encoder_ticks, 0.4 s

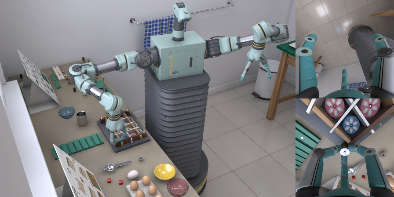R joints 17 88 -30 124 -128 96 161, 314 -449 61, -1 0 -100, 91 42 -1, 20, tips 0 -18 147, 16 9 146, -16 8 146. L joints 125 58 -89 118 -111 138 -58, 357 288 355, 0 0 -100, 34 -94 0, 142, tips 0 82 147, 71 -41 147, -71 -41 147. Torso joints 325. Base. Camera 1590 -662 1200, -79 24 -56, 30 95 -1
2240,3052,1704,3456,594,3140,3884,20,0,-18,147,16,9,146,-16,8,146,3465,2713,1036,3387,785,3615,1388,142,0,82,147,71,-41,147,-71,-41,147,325,0,0,2048

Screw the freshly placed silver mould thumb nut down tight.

2253,3054,1692,3461,589,3141,3463,27,0,-22,147,20,11,146,-19,10,147,3465,2713,1036,3387,785,3615,1388,142,0,82,147,71,-41,147,-71,-41,147,325,0,0,2048
